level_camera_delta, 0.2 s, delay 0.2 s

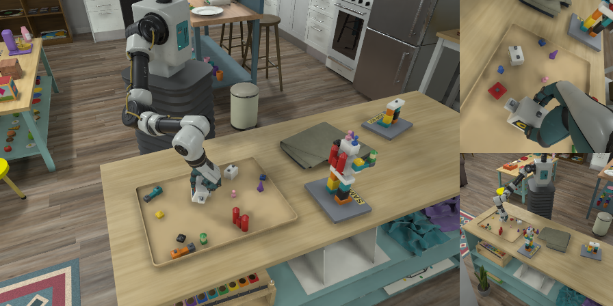R -101 753 781, -37 93 5, 92 35 18, 38, tips 15 20 124, 24 73 125, 6 73 125, -10 42 56, -22 42 51. Base. Camera 833, 0 62 79, 100 1 0

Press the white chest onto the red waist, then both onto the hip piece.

R496503514491533514485t504535489i498482495m500483494r500500500l500500500 B500500500
